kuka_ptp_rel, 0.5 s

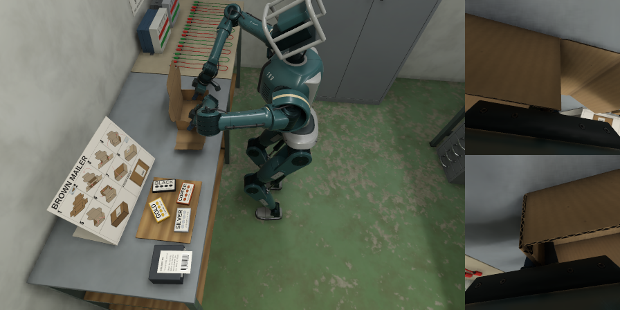R joints 104 32 -125 110 -120 54 -93, 503 -128 888, 47 3 -88, -8 100 0, 9. L joints 101 24 -123 112 -128 65 -72, 490 92 885, 55 4 -83, -8 100 0, 2. Torso joints 389. Base. Camera 186 1009 1965, 5 -58 -81, -100 -10 0

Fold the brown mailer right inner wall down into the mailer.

R: PTP_REL {A1 -0.98, A2 -0.21, A3 -0.32, A4 -0.32, A5 -1.53, A6 -0.31, A7 0.91}
R: GRIP(7.9)
L: PTP_REL {A1 0.10, A2 0.05, A3 0.04, A4 0.09, A5 0.09, A6 0.04, A7 -0.04}
L: GRIP(0.0)
